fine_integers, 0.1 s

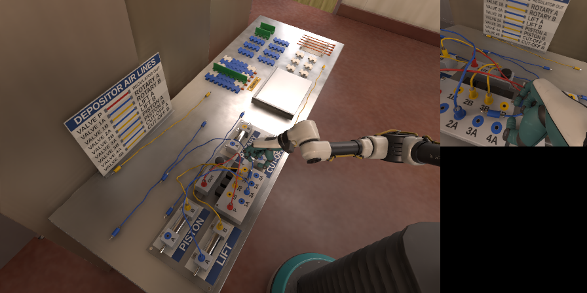R 472 -421 918, 23 34 -91, 84 -54 1, 12, tips 18 28 106, 18 66 107, 6 44 74, -10 40 66, -21 39 59. Base. Camera 649 57 1688, -5 -58 -81, -100 0 7
47163,-42086,91782,-25420,-13830,-5490,1160,1762,2807,10629,1768,6571,10748,611,4363,7431,-980,4043,6588,-2143,3909,5946,0,0,0

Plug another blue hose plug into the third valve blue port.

47353,-41847,91838,-25558,-13649,-5477,1171,1771,2782,10645,1767,6544,10745,631,4343,7436,-980,4042,6598,-2123,3912,5954,-13,1,-5
